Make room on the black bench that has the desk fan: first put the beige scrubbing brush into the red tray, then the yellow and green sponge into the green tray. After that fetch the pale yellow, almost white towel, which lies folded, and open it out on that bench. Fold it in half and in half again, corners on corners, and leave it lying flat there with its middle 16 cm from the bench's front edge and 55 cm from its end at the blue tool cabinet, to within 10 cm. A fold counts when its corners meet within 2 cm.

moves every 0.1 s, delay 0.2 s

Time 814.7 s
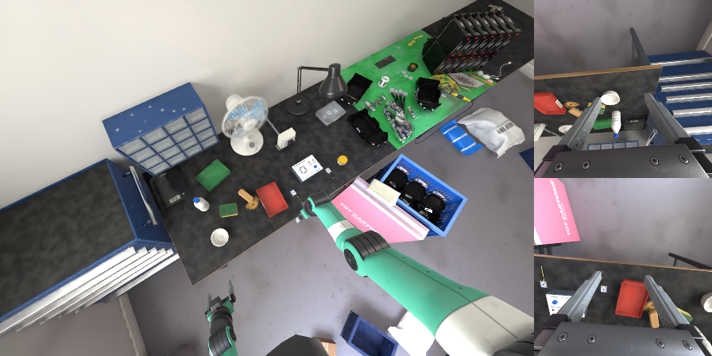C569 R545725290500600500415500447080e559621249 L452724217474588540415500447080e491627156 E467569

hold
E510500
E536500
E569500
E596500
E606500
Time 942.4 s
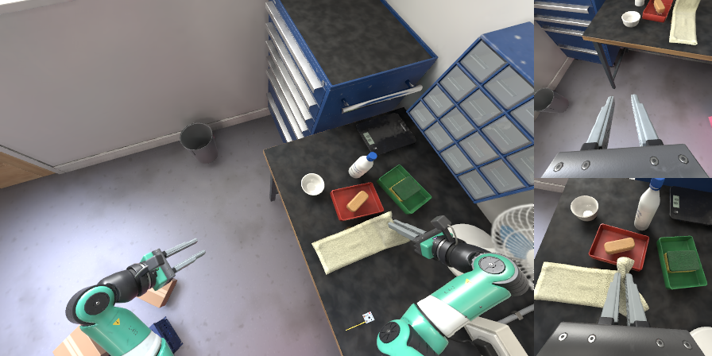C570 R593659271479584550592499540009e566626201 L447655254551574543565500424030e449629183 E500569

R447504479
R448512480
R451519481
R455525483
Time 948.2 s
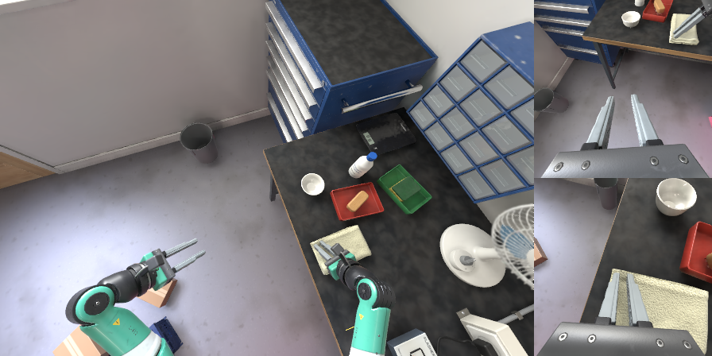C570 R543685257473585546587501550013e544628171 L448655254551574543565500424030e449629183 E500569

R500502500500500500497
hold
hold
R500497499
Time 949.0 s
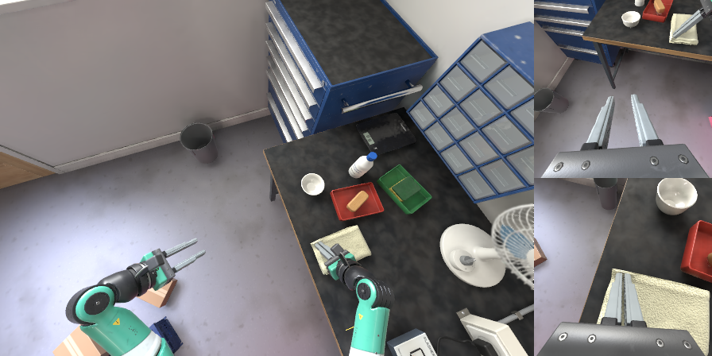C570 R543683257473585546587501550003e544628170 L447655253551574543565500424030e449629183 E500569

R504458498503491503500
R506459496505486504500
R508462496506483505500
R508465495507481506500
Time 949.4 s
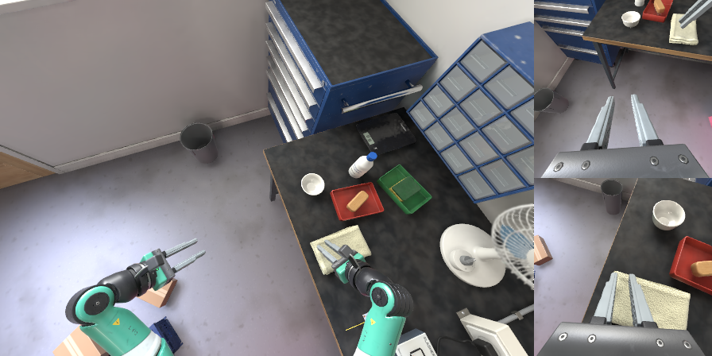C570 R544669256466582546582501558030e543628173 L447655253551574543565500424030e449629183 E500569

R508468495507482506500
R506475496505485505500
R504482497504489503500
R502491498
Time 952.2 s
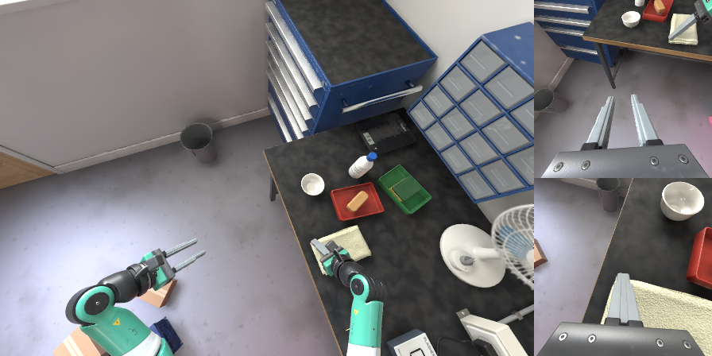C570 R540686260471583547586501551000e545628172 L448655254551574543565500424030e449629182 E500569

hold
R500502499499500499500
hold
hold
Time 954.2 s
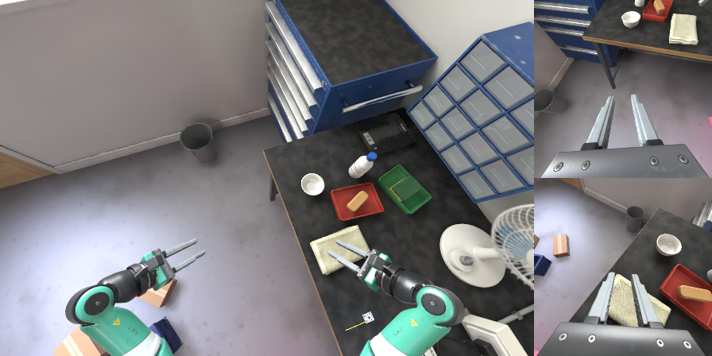C570 R547655254449574543564500577030e546629183 L447655254551574543565500424030e449629183 E500569

hold
R497507503500504501496
R493516506501508501500
R486527511502514502500
R482535513503519502496
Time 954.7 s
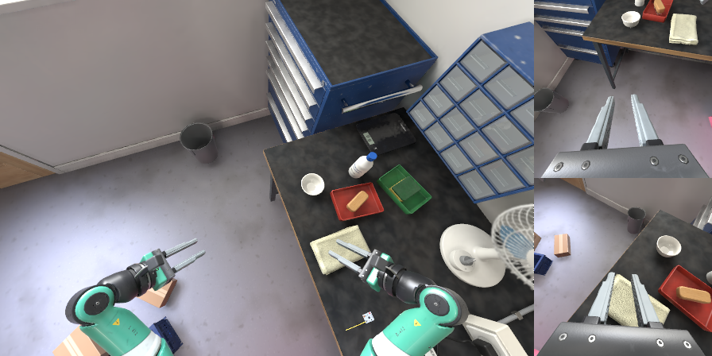C570 R547656255449574544565500576030e545629181 L448655254551574543565500424030e449629183 E500569

R481539514503521503500
R483541513503521502496
R488540510503516502500
R493538506502510501496
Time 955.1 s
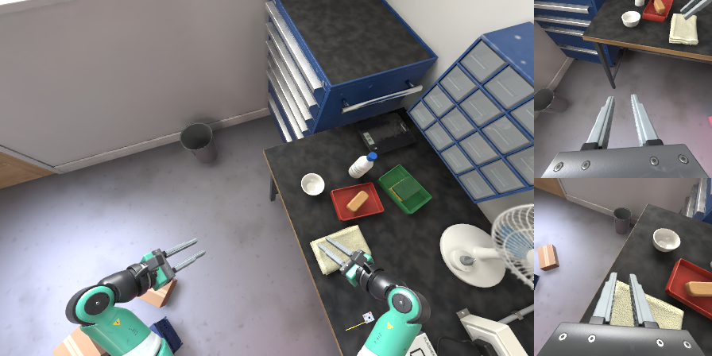C570 R541668259458571556580501560018e541628170 L447655253551574543565500424030e449629183 E500569

R497533502
R499526500501502500496
R500520500
R500515500500500499497
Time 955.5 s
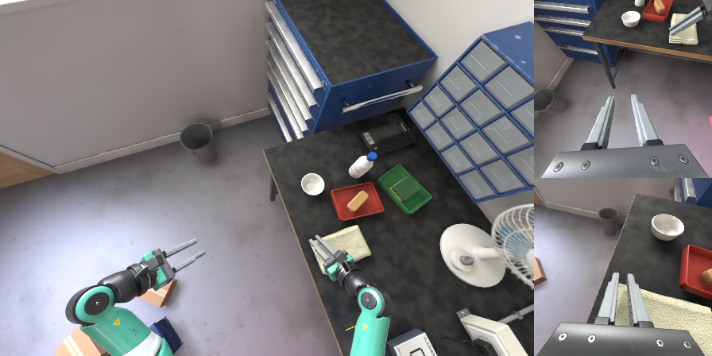C570 R538681262463569562586501550010e542627167 L448655254551574543565500424030e449629183 E500569

R501511500
R500507500
hold
hold
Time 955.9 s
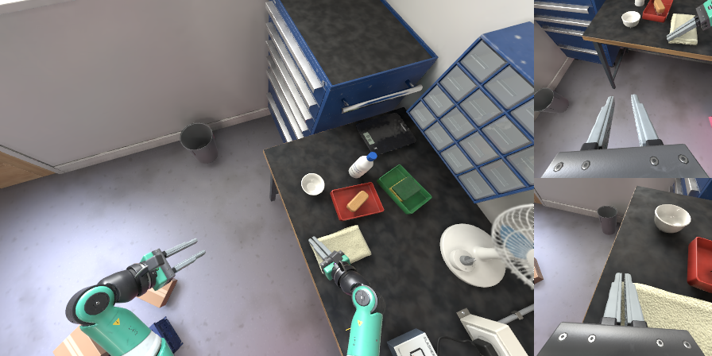C570 R538687262464569562587500550004e542627168 L448655254551574543565500424030e449629183 E500569

hold
R500497499
R500492499
R500483499
R501474500500500500526
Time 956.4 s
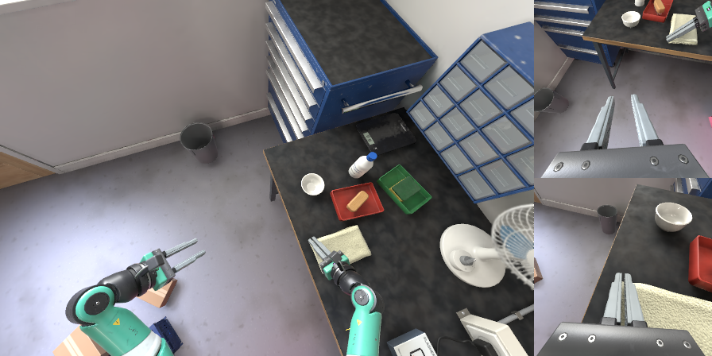C570 R538687261464569562587500550004e542627167 L448655254551574543565500424030e449629183 E500569

R503463499500497500500
R506457496499493500500
R511456492498488499500
R515458489498483498500
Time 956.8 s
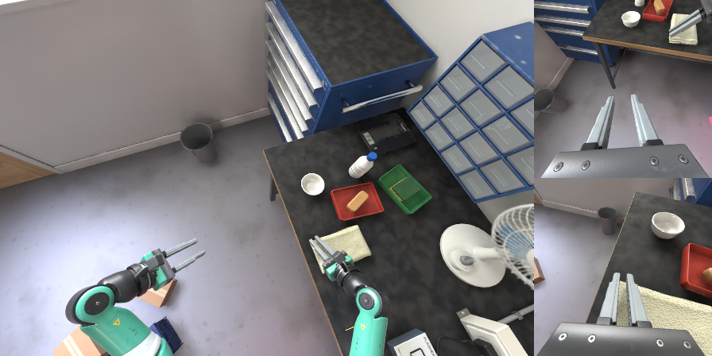C570 R539676261463570561586500552026e541627167 L447655253551574543565500424030e449629183 E500569

R518461487497480498500
R518464486497479498500
R515472488497483498500
R511481491498488499500
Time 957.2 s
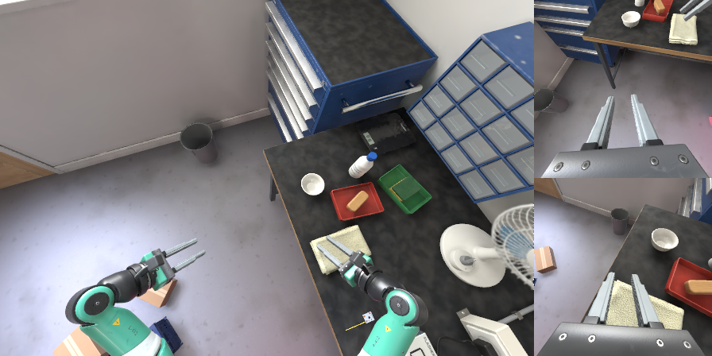C570 R544662257453572551574500567030e543629177 L447655254551574543565500424030e449629183 E500569

R505490494499493499500
hold
hold
hold
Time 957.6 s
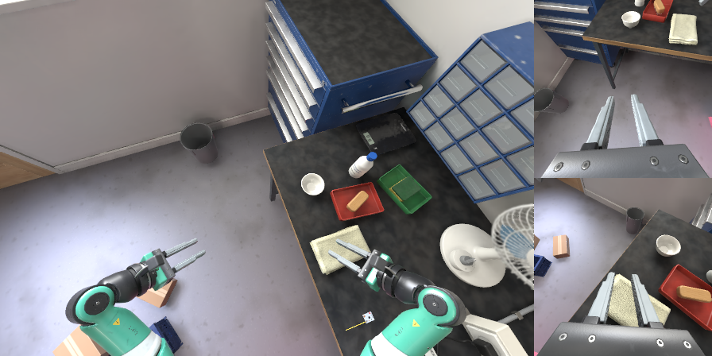C570 R547655254448574543564500577030e546629183 L448655254551574543565500424030e449629183 E500569

L492502503500497500490
L482504506500493500500
L465507511499488500500
L451509515499484500500
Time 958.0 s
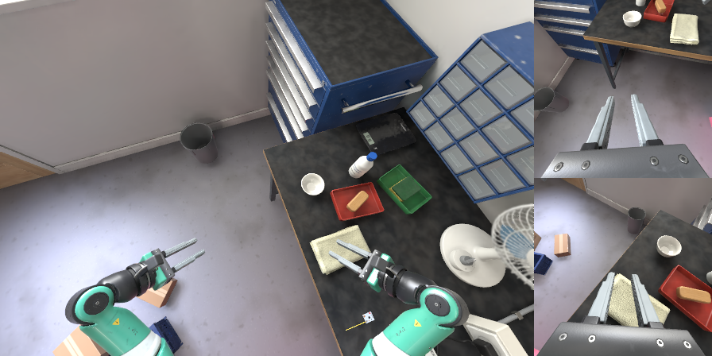C570 R547655254448574543563500577030e547629183 L445655254550574545567500426021e449629183 E500569

L440511516499481500500
L434512514499480500500
L431513508498479501500
L430512504498479501500
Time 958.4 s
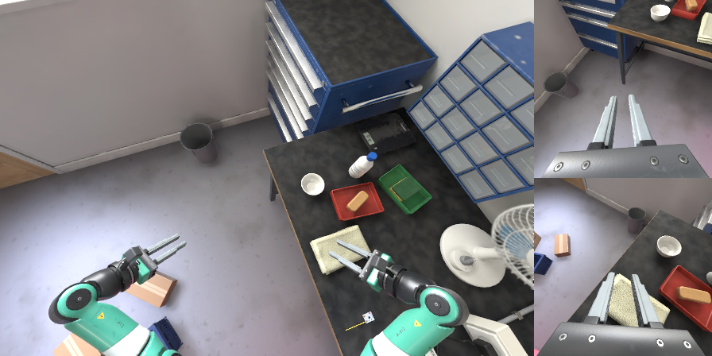C570 R547655254448574543563500577030e547629183 L426659259540574554581499442020e443629188 E500569

L430511498498479501500
L430511493499479501500
L430510488498479501500
L431510484498480501500
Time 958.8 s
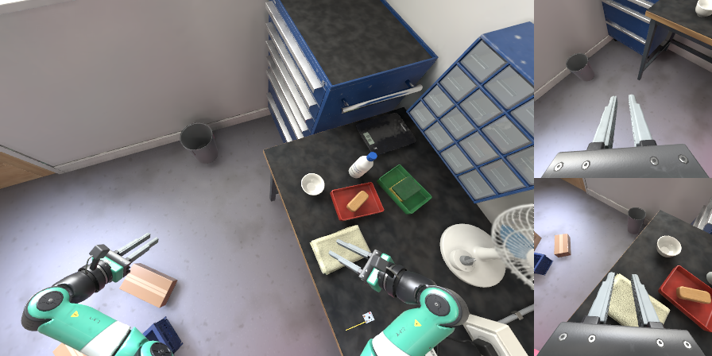C570 R547655254448574543563500577030e547629183 L401663259525575561593498464020e435628192 E500569

L433509479498480501500
L434509474498480501500
L437508469497480501500
L438507465497481501500
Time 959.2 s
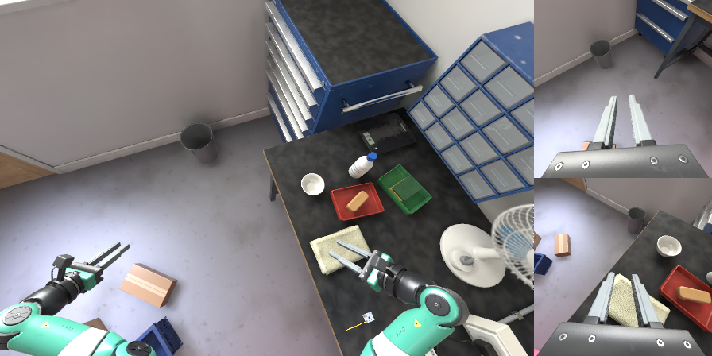C570 R547655254448574543563500577030e547629183 L377667252510577564599497487020e426626192 E500569

L441507461497481501500
L444507457497481501500
L447506453497481501500
L449506450497482501500
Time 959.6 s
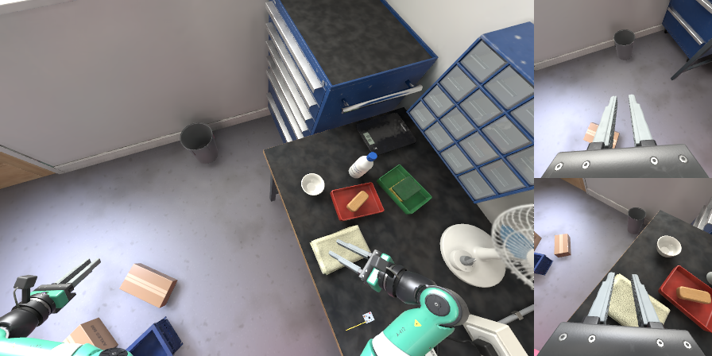C570 R547655254448574543563500577030e547629183 L356669239496578562599497511020e417622189 E500569

L453505447497482501500
L456504445497482500500
L460504442497482500500
L464503440497483500500
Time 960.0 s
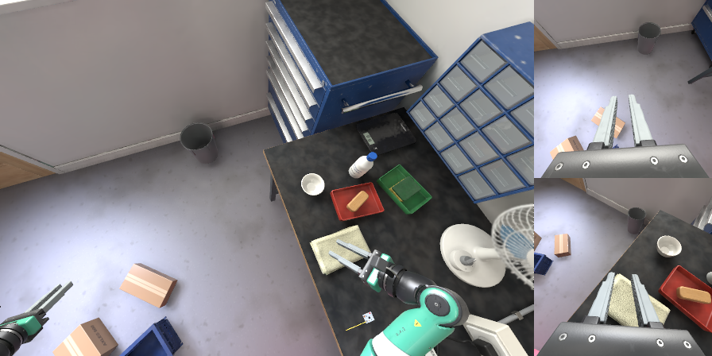C570 R547655254448574542563500577030e547629183 L339671220482580557595498532020e409619184 E500569

L469503440497484500500
L473502443497485500500
L480502454497488500500
L486501467497491500500
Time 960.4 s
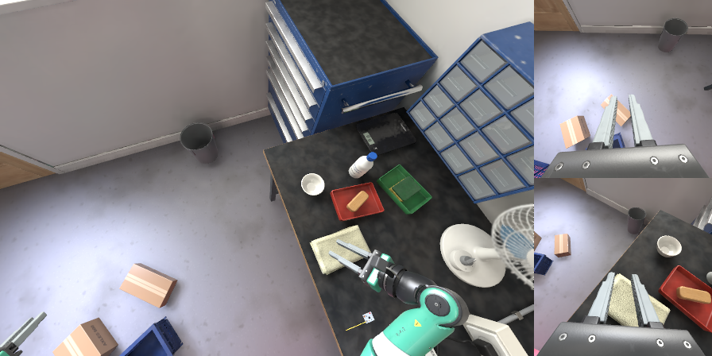C570 R547655254448574542563500577030e547629183 L327672199472582550586499551020e403614177 E500569

L493501482
hold
hold
hold
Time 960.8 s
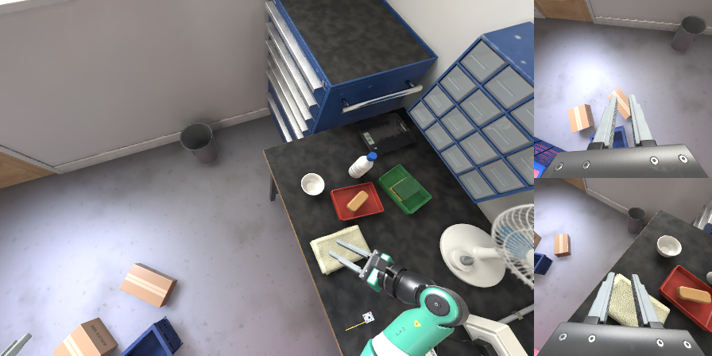C570 R547655254448574543563500577030e547629183 L323672190468583546582500557020e401612174 E500569

B500500499
B499499492
B496497479
B492495463
B489494450
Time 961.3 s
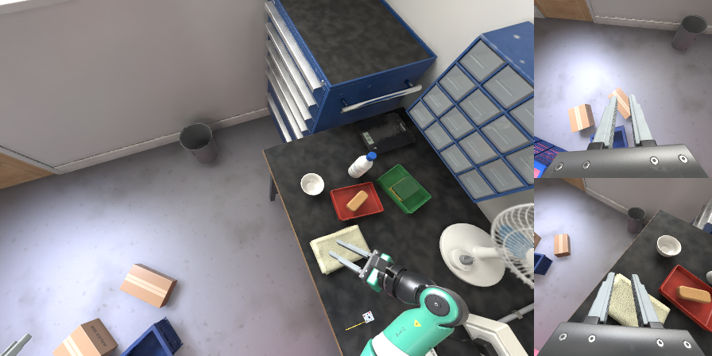C570 R548655253449574543564500577030e547629181 L323672192468583546583500556020e402612175 E500569

B487493439
B485492431
B484491427
B484491427
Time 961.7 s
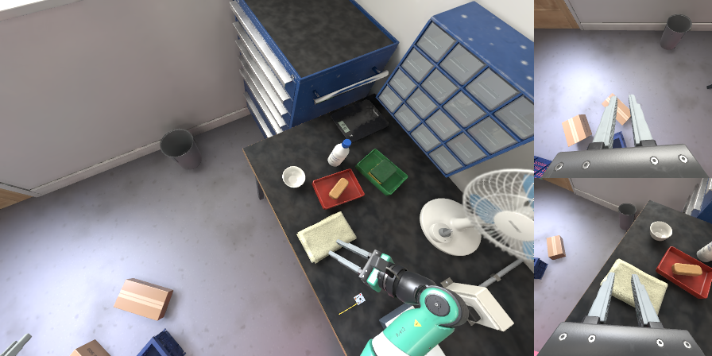C569 R557653254451574545567500574030e553628181 L330671202471583547585500553020e407611183 E500569

R500500500 B485492431
B487493438
B489494448
B492495460
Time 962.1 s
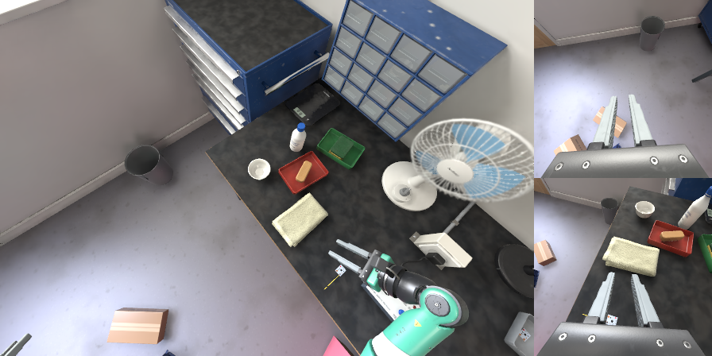C570 R555657248451574546568500573030e550631176 L328674198471583547585500552020e405614178 E500569

B495497475
B498498489
B499498490
B498496479
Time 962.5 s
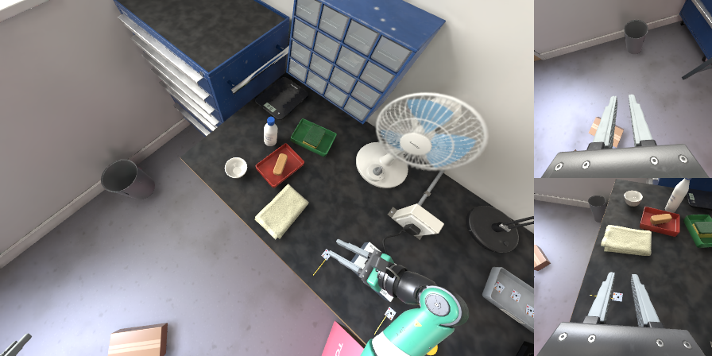C569 R551656259449574543565500576030e549630188 L326673199469583546583500556020e404613182 E500569

B495493462
B493489448
B492487437
B491486430
